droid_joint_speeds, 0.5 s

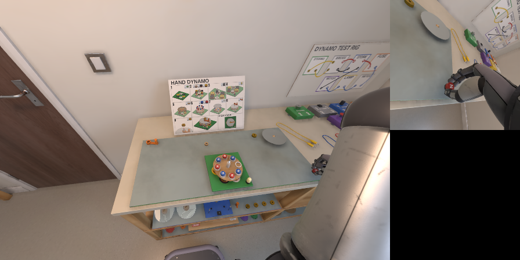R joints 144 22 -61 108 96 -33 -104, 337 -544 54, 0 0 -100, 81 -58 0, 14, tips 12 25 104, 20 51 106, 5 52 105, -8 34 51. Torso joints 667. Base. Camera 132 -14 544, 72 -9 -69, -13 -99 0

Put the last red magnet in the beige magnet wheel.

[0.11, -0.82, 0.46, 0.62, 0.58, 0.40, 0.32, 1.00, 0.000, 0.000, 0.000, -0.001, -0.002, 0.000, 0.000, 0.000, 0.000, -0.002, 0.002, -0.004, -0.001, 0.000, 0.000, 0.000]
